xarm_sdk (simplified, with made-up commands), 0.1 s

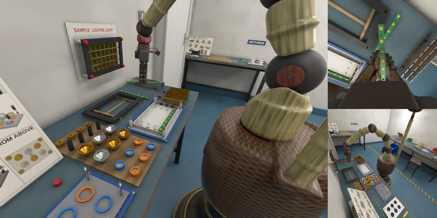R 675 -154 110, 5 0 -100, 67 -74 3, 15. Base. Camera 149 530 412, 41 -76 -50, -86 -50 7
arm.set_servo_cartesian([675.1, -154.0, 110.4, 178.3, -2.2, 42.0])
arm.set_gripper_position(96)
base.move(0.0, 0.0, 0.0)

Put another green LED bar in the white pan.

arm.set_servo_cartesian([648.5, -126.4, 110.8, 178.0, -2.5, 51.1])
arm.set_gripper_position(1)
base.move(0.2, 0.0, 0.0)
